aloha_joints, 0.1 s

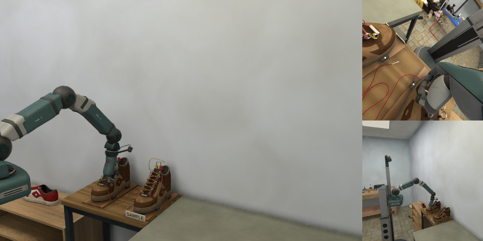R joints -2 59 77 56 169, 626 16 103, 40 13 -91, -89 -19 -42, 0, tips 17 38 106, 19 52 107, 6 44 66. Torso joints 750. Camera -510 -1370 876, 74 62 -25, 64 -77 0
[-0.043, 1.038, 1.350, 0.974, 2.953, 0.00, 0.017, 0.038, 0.106, 0.019, 0.052, 0.107, 0.006, 0.044, 0.066, 0.750]

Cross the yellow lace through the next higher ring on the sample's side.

[-0.004, 0.887, 1.534, 0.777, 2.800, 0.00, 0.018, 0.041, 0.104, 0.019, 0.049, 0.106, 0.006, 0.044, 0.066, 0.750]
